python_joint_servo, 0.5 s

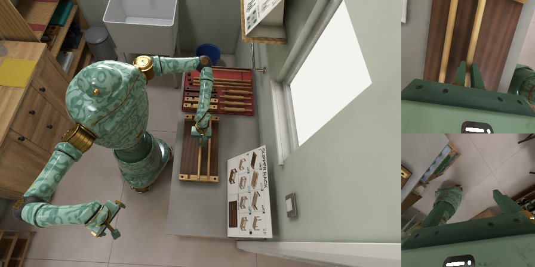R joints 140 76 -108 106 159 -139 84, 403 -424 310, 0 0 -100, 0 -100 0, 110. L joints 98 44 -110 109 97 -59 20, 488 139 57, 17 -31 -94, -88 -47 0, 12. Torso joints 301. Base. Camera 718 -326 1297, -19 38 -90, 86 51 3
right.servo_j([2.439, 1.331, -1.886, 1.853, 2.770, -2.426, 1.467])
right.gripper.move(0.110)
left.servo_j([1.716, 0.772, -1.920, 1.902, 1.690, -1.028, 0.356])
left.gripper.move(0.012)
torso.move(0.301)
base.move(0.000, 0.000, 0.000)

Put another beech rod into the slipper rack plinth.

right.servo_j([2.438, 1.331, -1.886, 1.852, 2.769, -2.425, 1.465])
left.servo_j([1.698, 0.759, -1.919, 1.882, 1.681, -1.016, 0.345])
left.gripper.move(0.000)
